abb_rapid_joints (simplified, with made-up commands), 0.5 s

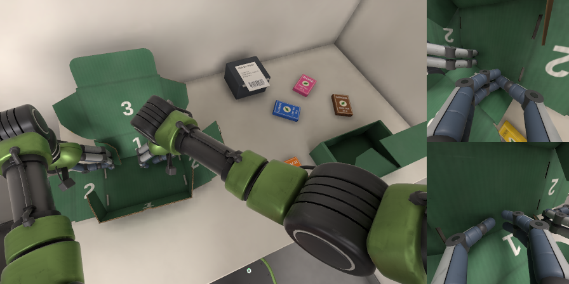R joints -37 28 51 -13 -81 -52, 534 144 23, 8 48 -87, -7 88 47, 11, tips 0 -13 144, 12 14 146, -12 15 147. L joints 14 15 73 -2 -88 -100, 543 257 47, 5 -61 -79, -6 79 -61, 0, tips 0 5 143, 12 -4 146, -12 -3 146. Torso joints 707. Base. Camera 245 84 636, 44 -19 -88, -28 -96 6
T_ROB_R: MoveAbsJ [-36.6,27.9,50.7,-13.1,-80.7,-51.6], v10, fine, tool0;
T_ROB_R: g_MoveTo 10.7;
T_ROB_R: Set_thumb [0.0,-13.1,143.6];
T_ROB_R: Set_index [11.5,14.4,146.4];
T_ROB_R: Set_middle [-11.5,15.0,146.9];
T_ROB_L: MoveAbsJ [14.2,14.8,73.3,-2.2,-87.7,-99.8], v10, fine, tool0;
T_ROB_L: g_MoveTo 0.0;
T_ROB_L: Set_thumb [0.0,4.9,143.4];
T_ROB_L: Set_index [11.5,-3.6,145.8];
T_ROB_L: Set_middle [-11.5,-3.0,145.5];
Set_torso [706.6];
Set_base [0.0,0.0,0.0];

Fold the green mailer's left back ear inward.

T_ROB_R: MoveAbsJ [-36.4,28.5,47.6,-13.3,-78.6,-51.2], v30, fine, tool0;
T_ROB_R: g_MoveTo 44.7;
T_ROB_R: Set_thumb [0.0,-47.1,149.6];
T_ROB_R: Set_index [11.5,14.0,146.4];
T_ROB_R: Set_middle [-11.5,15.0,147.0];
T_ROB_L: MoveAbsJ [18.5,16.2,72.2,-2.1,-88.1,-106.7], v60, fine, tool0;
T_ROB_L: Set_thumb [0.0,3.6,143.8];
T_ROB_L: Set_index [11.5,-3.3,145.6];
T_ROB_L: Set_middle [-11.5,-4.2,146.0];
Set_torso [705.5];
Set_base [0.0,0.1,0.0];
